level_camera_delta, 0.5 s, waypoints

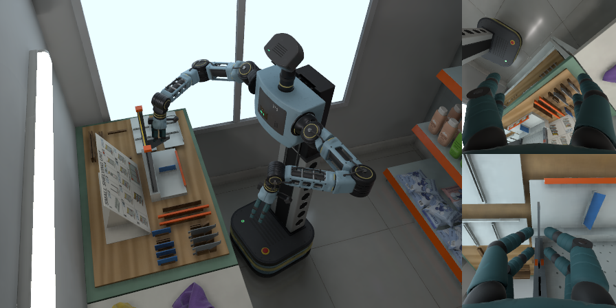R -329 1463 1476, -16 98 -6, 29 -2 -96, 15, tips 18 -15 131, 19 15 131, -19 16 131, -19 -16 131. L 159 1363 995, -12 99 7, -48 0 -87, 112, tips 19 66 131, 19 -66 131, -19 -66 131, -19 66 131. Base. Camera 1611, 2 73 68, 100 -2 0

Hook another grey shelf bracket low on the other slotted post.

R504475501500500500499t500500500i500500500m500500500r500500500 L500500500t500500500i500501500m500500500r500500500 B500500500
